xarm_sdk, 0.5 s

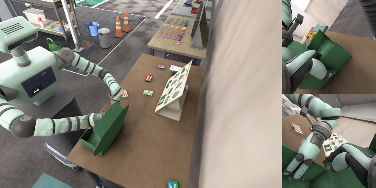R 577 128 900, 20 40 -89, 32 84 45, 0, tips 10 37 102, 19 38 104, 2 42 105. L 516 130 828, 10 -3 -99, -6 100 -4, 3, tips 13 -30 103, 16 -45 104, 3 -46 103. Base. Camera 942 -302 1695, -31 62 -72, 88 48 4
right.set_servo_cartesian([576.8, 128.1, 900.4, 153.5, 2.5, 158.0])
right.set_gripper_position(0)
right.move_thumb(10.0, 36.5, 102.1)
right.move_index(19.2, 37.6, 103.9)
right.move_middle(2.3, 42.0, 105.5)
left.set_servo_cartesian([515.6, 129.9, 827.9, -177.7, 5.8, -176.5])
left.set_gripper_position(35)
left.move_thumb(12.9, -29.9, 102.6)
left.move_index(16.5, -45.3, 104.0)
left.move_middle(3.4, -46.4, 103.3)
base.move(0.0, 0.0, 0.0)

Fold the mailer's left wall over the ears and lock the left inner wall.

right.set_servo_cartesian([577.1, 127.0, 877.9, 153.6, 2.4, 158.0])
right.move_thumb(10.0, 35.9, 102.3)
right.move_index(20.2, 41.6, 104.9)
right.move_middle(2.8, 42.2, 105.5)
left.set_servo_cartesian([515.6, 130.7, 823.5, -178.1, 5.6, -176.5])
left.set_gripper_position(0)
left.move_thumb(14.1, -32.2, 102.3)
left.move_index(16.9, -43.5, 103.2)
left.move_middle(3.7, -46.1, 103.4)
base.move(-0.1, 0.0, 0.0)
